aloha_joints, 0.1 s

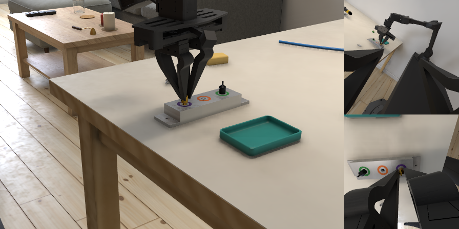R joints 38 37 73 0 70 -68, 461 -152 40, 0 0 -100, -96 -29 0, 9. L joints 48 -23 152 142 38 46, 241 154 225, 33 -94 -12, -89 -35 29, 66. Camera 132 -674 275, 47 79 -40, 86 -51 0
[0.837, -0.408, 2.658, 2.474, 0.659, 0.798, 1.00, 0.670, 0.643, 1.268, 0.002, 1.226, -1.193, 0.13]

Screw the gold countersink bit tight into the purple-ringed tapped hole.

[0.837, -0.408, 2.658, 2.474, 0.659, 0.798, 1.00, 0.670, 0.645, 1.265, 0.002, 1.227, -0.786, 0.00]
